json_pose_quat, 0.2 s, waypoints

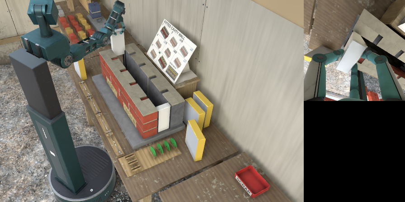R 672 106 1181, 0 0 -100, -43 -90 0, 41, tips 0 -38 154, 21 12 155, -20 12 154. Base. Camera -705 -1222 2245, 59 43 -68, 59 -81 0
{"arm": {"position": [0.672, 0.106, 1.181], "rotation": [0.002, -0.975, 0.222, 0.001], "gripper": 0.041, "thumb": [0.000, -0.038, 0.154], "index": [0.021, 0.012, 0.155], "middle": [-0.020, 0.012, 0.154]}, "base": [0.000, 0.000, 0.000]}

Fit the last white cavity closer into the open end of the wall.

{"arm": {"position": [0.672, 0.106, 1.131], "gripper": 0.026, "thumb": [0.000, -0.006, 0.142], "index": [0.013, 0.007, 0.152], "middle": [-0.012, 0.006, 0.151]}}
